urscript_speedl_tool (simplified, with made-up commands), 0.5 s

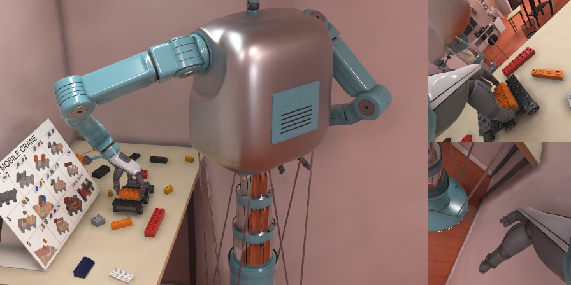R 292 994 1750, 41 91 -4, -78 38 50, 96, tips 15 -12 123, 21 106 124, 4 106 125. L -274 926 1486, 1 100 -2, -99 1 17, 42, tips 15 -6 124, 16 -82 125, 6 -45 63. Base. Camera 982, 0 45 89, 100 1 0

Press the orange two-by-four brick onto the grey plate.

right: speedl(in_tool([0.000, 0.000, 0.000, 0.00, 0.00, 0.00]), a=5)
right: rq_move(0)
right: set_thumb([0.000, 0.000, 0.000])
right: set_index([0.000, 0.000, 0.000])
right: set_middle([0.000, 0.000, 0.000])
left: speedl(in_tool([0.001, 0.000, -0.035, 0.00, 0.00, 0.00]), a=5)
left: rq_move(118)
left: set_thumb([0.000, 0.012, 0.000])
left: set_index([-0.001, -0.019, 0.000])
left: set_middle([0.000, 0.004, 0.016])
set_base([0.000, 0.000, 0.000])
